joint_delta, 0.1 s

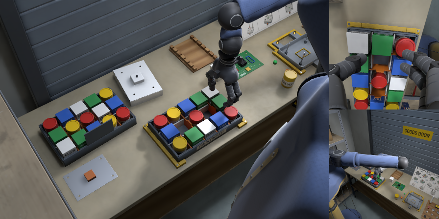R joints 85 82 -113 131 -68 -18 -24, 430 -477 132, 0 1 -100, -93 36 1, 71, tips 0 -47 176, 15 46 178, -15 46 178. Torso joints 915. Base. Camera 125 452 1268, 32 -52 -79, -85 -52 0

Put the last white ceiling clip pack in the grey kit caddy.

R500521517450499526424501t500500500i500500500m500500500
